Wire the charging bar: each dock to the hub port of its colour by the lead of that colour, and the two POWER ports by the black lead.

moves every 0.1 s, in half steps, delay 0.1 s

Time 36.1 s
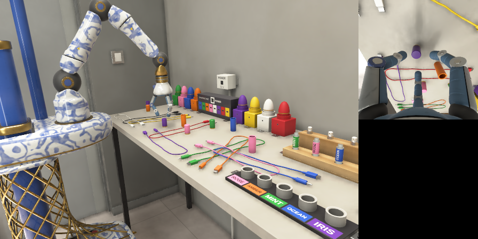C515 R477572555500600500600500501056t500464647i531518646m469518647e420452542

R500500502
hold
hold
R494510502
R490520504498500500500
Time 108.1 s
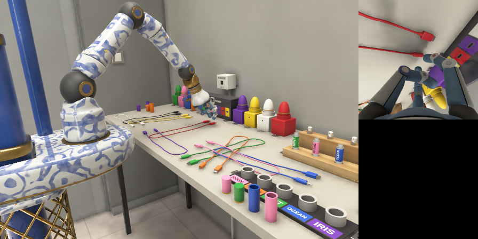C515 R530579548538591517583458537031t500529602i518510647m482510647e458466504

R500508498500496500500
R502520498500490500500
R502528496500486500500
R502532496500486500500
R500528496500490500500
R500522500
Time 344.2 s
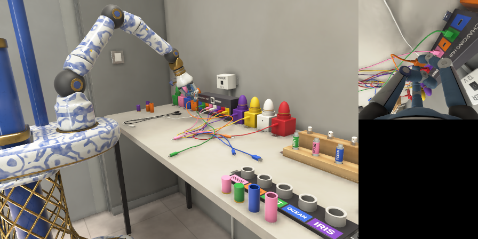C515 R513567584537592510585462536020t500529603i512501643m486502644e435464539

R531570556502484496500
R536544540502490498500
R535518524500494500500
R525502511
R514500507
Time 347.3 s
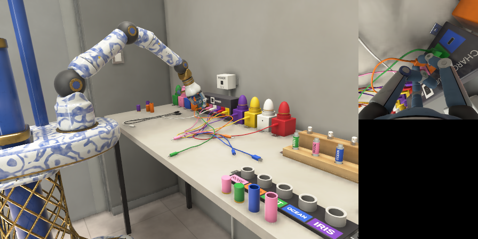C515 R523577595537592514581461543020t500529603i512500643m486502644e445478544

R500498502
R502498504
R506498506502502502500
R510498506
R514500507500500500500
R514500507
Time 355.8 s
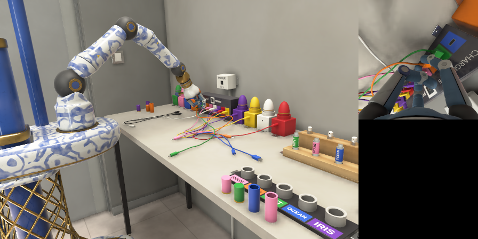C515 R522578594540588524576453545021t500528602i512507647m488507646e445474540

hold
Rt500500501
Rt500500498
Rt500500498
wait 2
R508498504t500500502
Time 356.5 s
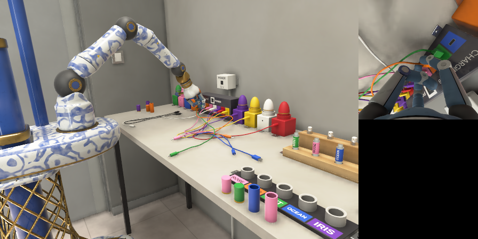C515 R522578594540588524576453545019t500528600i510506646m489506647e445474540

R516498511
R517498513t500500501i500502501
R516498511i500507502m501504501
R512498509502500500500t500500501i500514504m502511503
Ri500522505m503518503
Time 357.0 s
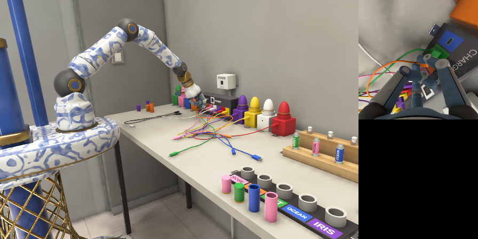C515 R524577595540589523576454545017t500528602i510499645m489499645e446476540

Ri502526505m503523503
Ri503527505m500524503
Ri493515500m510512498
Ri481497489m520496487
Rm524493485
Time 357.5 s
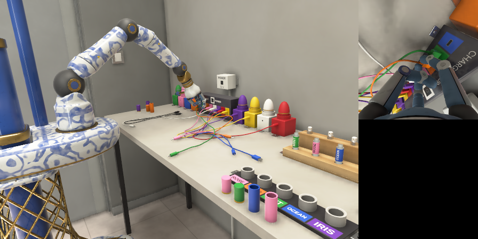C515 R523577596539589524577454545018t500528603i511506647m491505647e447476540

Ri483499490m523495486
Rt500500499i488505495m519500490
Ri487507495m517503491
Ri487508496m517503492
hold
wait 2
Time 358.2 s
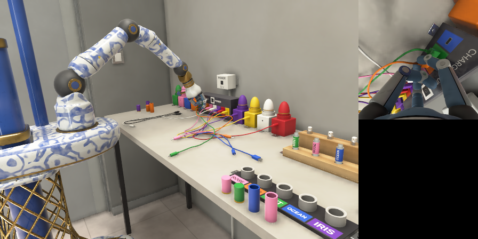C515 R524577596539589524576454545013t500528602i509500644m494500643e447476540

R512498507
R518498509
R521498511
R523498513
hold
hold
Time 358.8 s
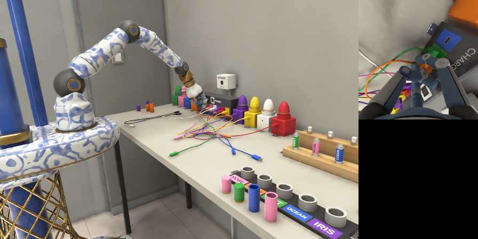C515 R526577597539589524577454545015t500528602i509495642m494494641e448478540

hold
R506498504
R496498498
R490500494
R488498493i485509496m518504492
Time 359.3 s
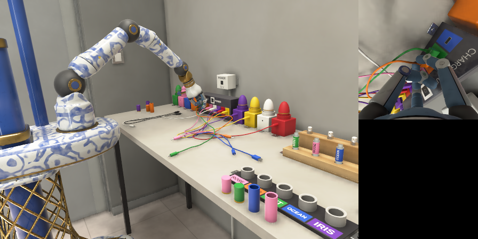C515 R524577596540589524576454545013t500528602i510500644m494500644e447476540

R492496496
hold
hold
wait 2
R500498500i504504499m499502498
Ri511506498m489506499
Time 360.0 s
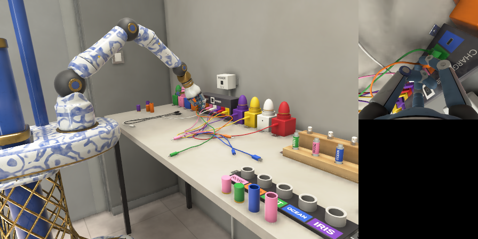C515 R523577595540589524576454545014t500528602i509504645m494504645e446475540

Ri511507498m489507499
Ri511507497m489507498
Ri506504501m489507500
Ri504502505m496502502
Ri497498504m500500503
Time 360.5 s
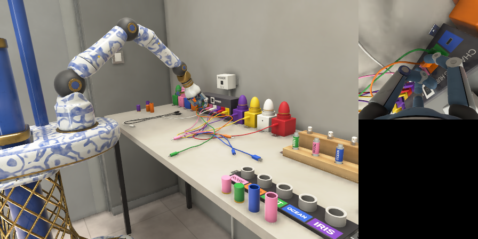C515 R523577595540588524576453545033t500528602i521511642m481512643e446475540

Ri492495503m505496504
Ri493495503m507495503
Ri497498501m506495502
Ri502501499m502497500
Ri507505498m498501499
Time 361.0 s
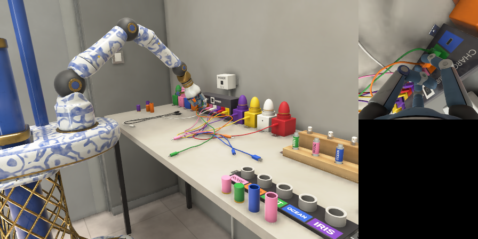C515 R523577595540589524576453545024t500528602i515507648m486508647e446475540

R496498498i510507497m496503498
R481490487500502500500i506505497
R463482470500506500500i505503498
R463474438498514502500i499499501m498502500
R478470409498524504500i497498503m499501501
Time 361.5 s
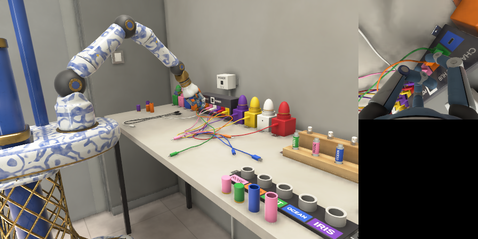C515 R518575591541588523578453542033t500528602i523513643m483509645e441468537

R501474392498530504500i496498503m499501501
R519482387498532506500
R532488385498534506500
R534492383498536506500
R532494385498538506500
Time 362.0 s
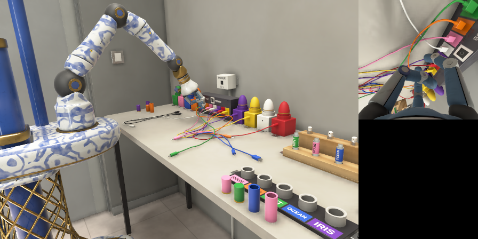C515 R521570562542590510588457520031t500528602i519511647m482510646e439461529

R531494387498538506500
R533496387498540506500
R533496389500540506500
R533496391500540504500i499500500
R533496387500542504500
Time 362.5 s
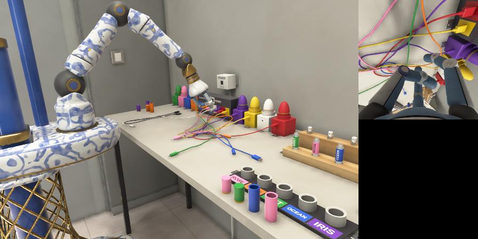C515 R530569531537593495592462487031t500528602i519511647m482510646e444461523

R533498389500542506500
R533500387502542506500
R533498389502540504500
R535498388502540504500
R535500388502540504500
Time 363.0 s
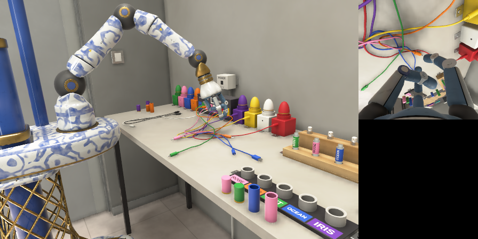C515 R538568504529594485584467456030t500528602i518511646m482510646e451465517

R536500386502540504500
R536500386502538502500
R535502388502534502500
R536506384504534502500
R534510385504530502500
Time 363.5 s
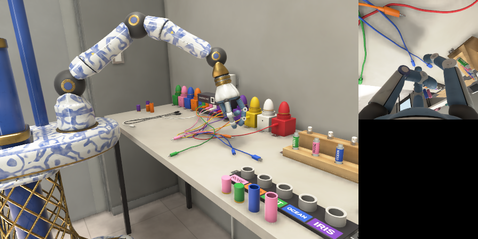C515 R548569471518596478562472427030t500528602i518511646m482510646e466479503

R531524393502528502500
R528540407502524500500
R519548443502516500500
R507542478500508498500
R502524498
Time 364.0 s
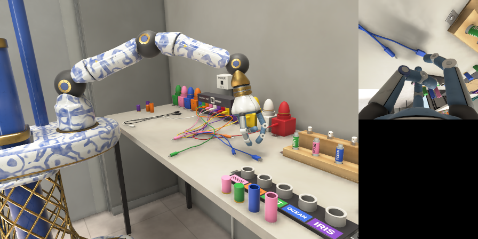C515 R555577448511597478545475414030t500528602i518511646m482510646e474496490

hold
hold
hold
R502512500
R504526500
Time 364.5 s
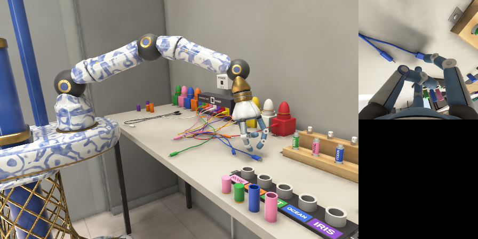C515 R555580448512597477545474414030t500528602i518511646m482510646e475496490

R504534500
R502528500
R500518500
R500510500
hold
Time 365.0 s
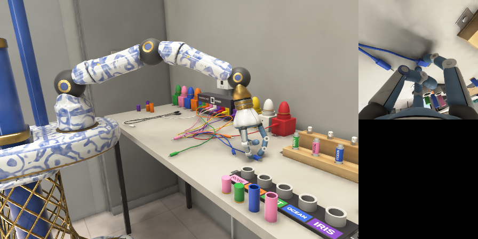C515 R555587448512597477545474414030t500528602i518511646m482510646e476500490

hold
R500498500500502500500i501499501m499500501
R500498502500504500500
R502498502
Ri500499500
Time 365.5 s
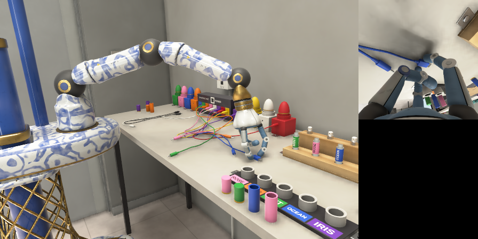C515 R555586448512597477543474414031t500528602i518511647m481511647e476500490

Ri500500499m501500499
Ri499500499
hold
hold
hold
R500500498500502500500
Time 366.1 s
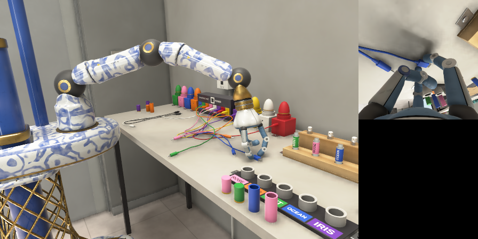C515 R556586449511597477543474414030t500528602i518510646m482510646e476500490

hold
hold
hold
Ri497499500m503498500
Ri495498500m504497500
hold
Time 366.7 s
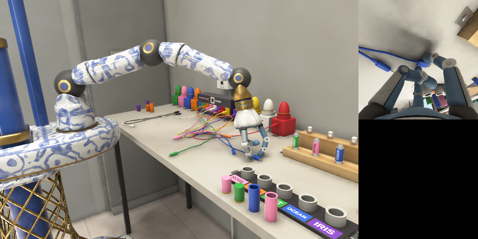C515 R556586448511597477542474413028t500528602i517510646m483510646e476501490

hold
Ri497498500m503499500
Ri496497500m505498500
Ri495496499m507498499
Ri494496498m508498499
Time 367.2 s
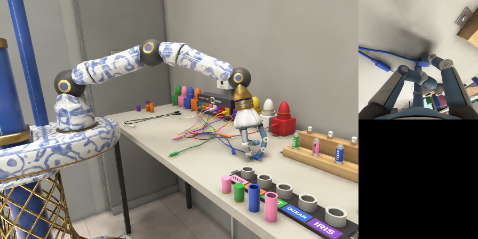C515 R556586448511597477542474413025t500528602i514508647m485508647e476501490

Ri493496496m508498497
Ri492497495m509498495
Ri492498494m508499494
Ri491501494m508499493
Ri487498497m511496496
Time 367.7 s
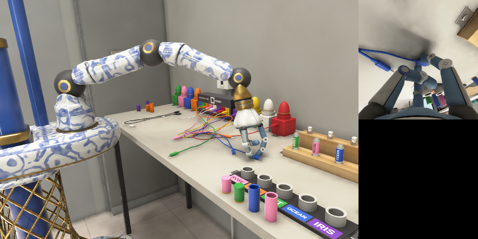C515 R556586448511597477542474413023t500528602i514506646m487507646e476501490

Ri476491485m522489485
Ri476491485m523489485
Ri477494485m523492485
Ri478499488m523497487
hold
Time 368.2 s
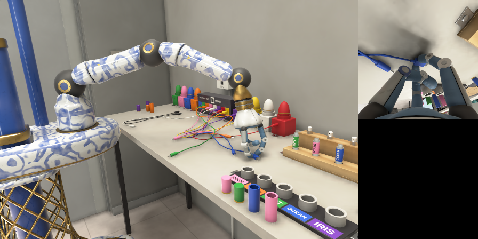C515 R556586448511597477542474413020t500528602i512501644m486501644e476501490

hold
hold
hold
hold
R500484500
R500470500
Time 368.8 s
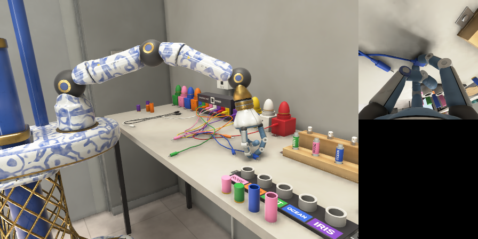C515 R556585448511597477542474413020t500528602i512501644m486501644e476500490

R498468500
R498478500
R500488500
hold
hold
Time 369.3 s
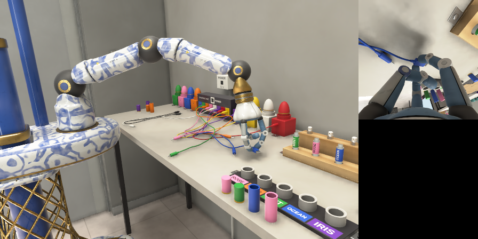C515 R556580448511597477542474413020t500528602i512501644m486501644e475498490

hold
R496476498500498500500
R490450496500496500500
R488420493500490500500
R488402495498486500500
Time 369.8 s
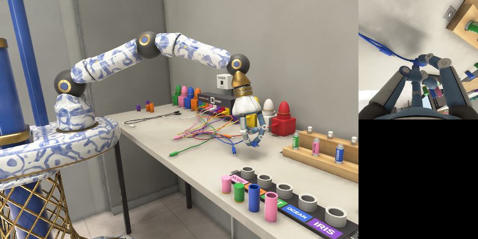C515 R554571448512597477546474415020t500528602i512501644m486501644e472491490

R488394507498482500500
R485400525498480500500
R479426557500478500500
R472454587500478500500
R469474601498476500500
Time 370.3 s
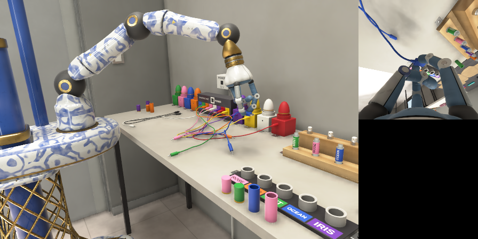C515 R549549459518596479560472425020t500528602i512501644m486501644e462473496

R467482605498476500500
R465490602500474500500
R465494604500474498500
R467496605500474498500
R467498605500472500500
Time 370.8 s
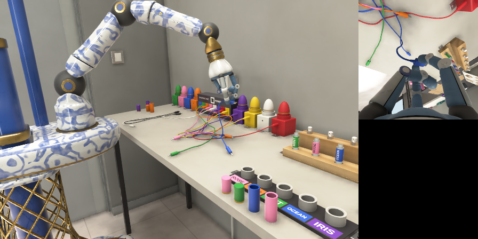C515 R541546486525595482576470442020t500528602i512501644m486501644e449461508

R465500604500470500500
R465500602498472500500
R467502605500472498500
R469502605500470498500
R467504603500470498500
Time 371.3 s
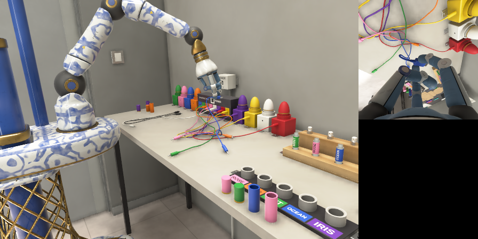C515 R532547514530595489588468465020t500528602i512501644m486501644e439455515

R467504603500470498500
R467506605500470498500
R467506603500470500500
R467508605502470500500
R469508603502472498500
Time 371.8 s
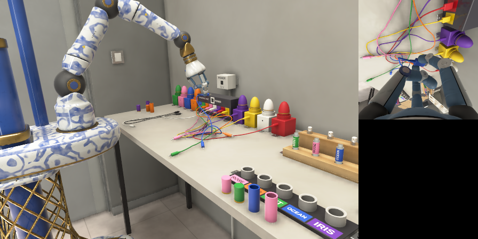C515 R524548539533594496593466488020t500528602i512501644m486501644e433453520

R469510601500472498500
R467512603500472498500
R467514603502472498500
R469514603502472498500
R469518601502474498500
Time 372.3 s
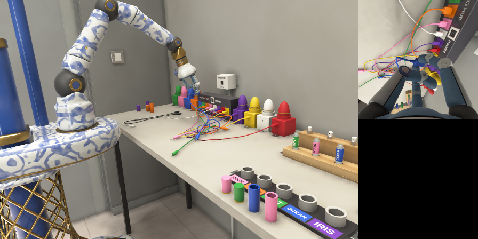C515 R514552569535593506592464514020t500528602i512501644m486501644e431455528

R469526603502474498500
R471532601502476498500
R471542597502476498500
R476560583500478498500
R483578571502478498500
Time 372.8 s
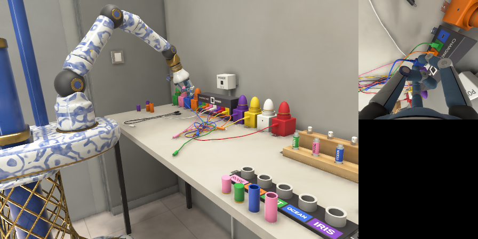C515 R507562595534593514587463534020t500528602i512501644m486501644e433464540

R503578562502480498500
R521568557502482498500
R532544544
R533520528502494498500
R525504511
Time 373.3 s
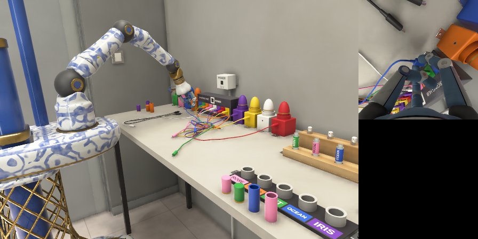C515 R511577609533593519581462544020t500528602i512501644m486501644e441477547

R516500505
R506500502
R502500502
hold
hold
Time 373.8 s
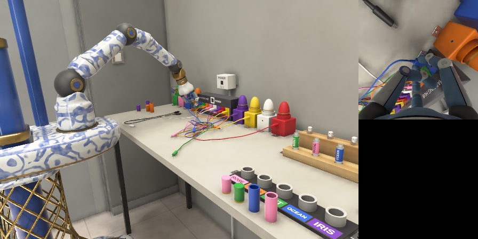C515 R513577609533592520581461544020t500528602i512501644m486501644e442479548

hold
hold
R508496504
R514494509500502502500
R514496509
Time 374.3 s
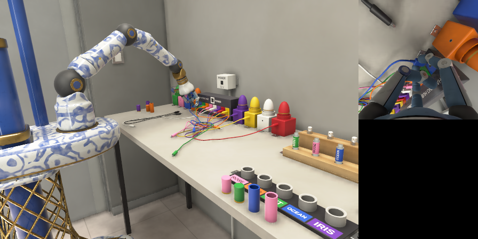C515 R515576610533592520581462544020t500528602i512501644m486501644e443480548

R512498507
R512500507
R512500507
R510500506
R510498506
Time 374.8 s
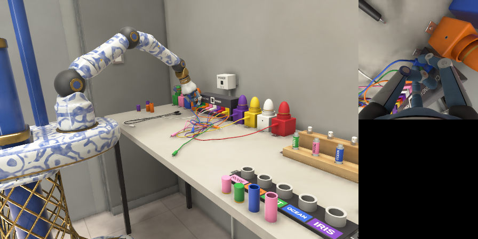C515 R518576612532593520582462544020t500528602i512501644m486500644e445483549

hold
R506500504
hold
hold
R510502502510500490500
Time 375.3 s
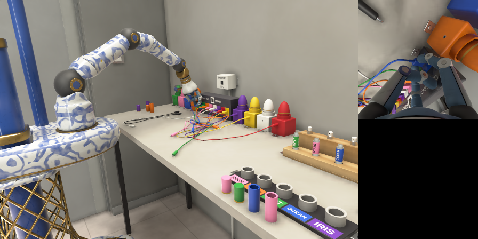C515 R518576612532593520582462544020t500528602i512500643m486499643e445484549

R514502505517500481500
R514500505509498476500
R512500509499498476500
R512500507505500488500
R510500502514502503500
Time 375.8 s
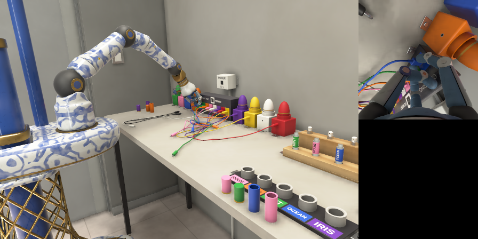C515 R520576614545585526575448541021t500528602i513496642m487494641e440481551

R506500498510500504500
R500500498498500498500
R498498498494500496500
R498498498
hold
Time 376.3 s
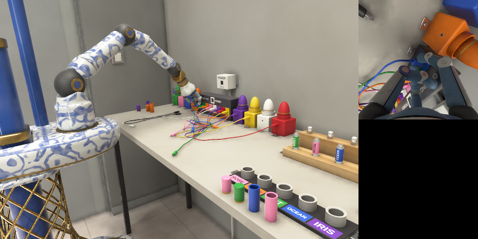C515 R519576613545585527575448540020t500528602i513498643m487496642e440479550

hold
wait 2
Ri511506498m489506498
hold
Ri511506498m489506498
Ri508506501m492507502
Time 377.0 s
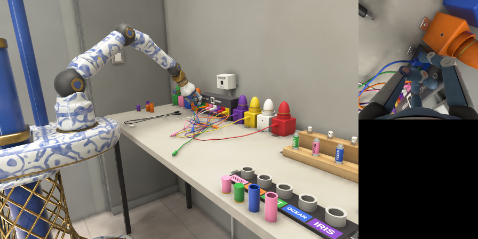C515 R519576613545585527575447540026t500528602i518502641m482500640e440479550

Ri499504503m500506505
Ri496502504m509506505
Ri495500503m516503502
Rm511501502
Ri497500501m501499502
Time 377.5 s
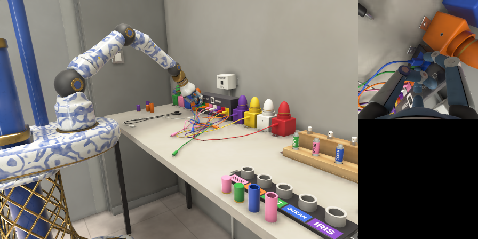C515 R519576613545585527575447540028t500528602i521508645m487510645e440479550

Rm492497502
Rm486496501
Rm483497499
R500498498i499501500m496499499
R500494496m501503500
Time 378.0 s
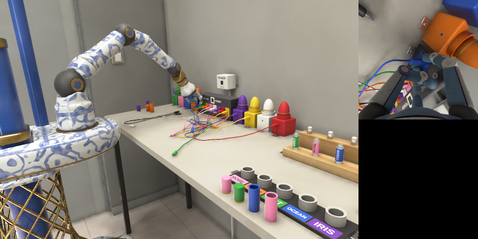C515 R519576613545585527575447540031t500528602i518508646m478505645e440479550

R498488494t500500499m505503500
R483486489496498504500t500501500m505503501
R467492484490496510500t500500501i499500501m505502501
R471512487490496508500t500500501m502501501
R484534493
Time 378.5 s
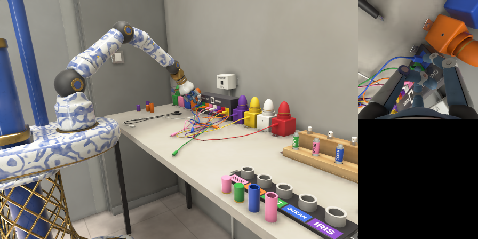C515 R515574610541588524576452544028t500528602i518509646m484509646e438476548

R496532498m499500500
R500514498t500500499i499501500
R500502498
hold
Rt500500501
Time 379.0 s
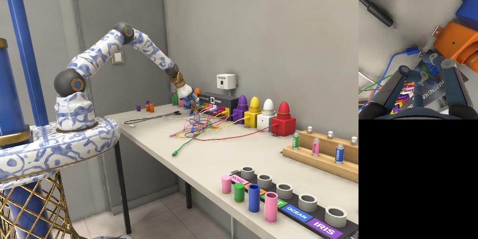C515 R514579610541588523576453545028t500528602i516510647m484509646e439478549

Rm500500501
hold
R490498494500496500500
R481494485500488502500t500500499m500501500
R479494479500470502500
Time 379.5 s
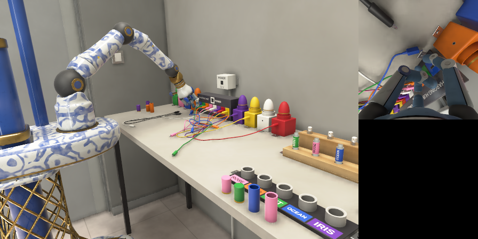C515 R512579609540588524575453547028t500528603i516510647m483509647e439476547

R487500479500450502500
R491502482500440502500t500500501
R493502484500440502500t500500501
R491504486500454500500m500499500
R491508488502474500500
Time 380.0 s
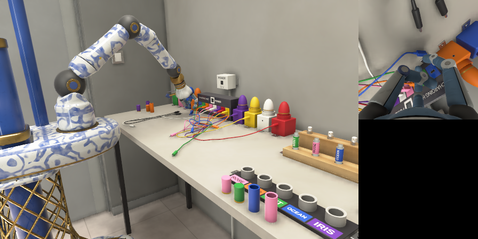C515 R509579605526589539548454575028t500528603i516510647m484510647e453474529

R492508494502488502500t500500499
R498504496500496502500
hold
Rt500500501
Rt500500501i499499500m501499500
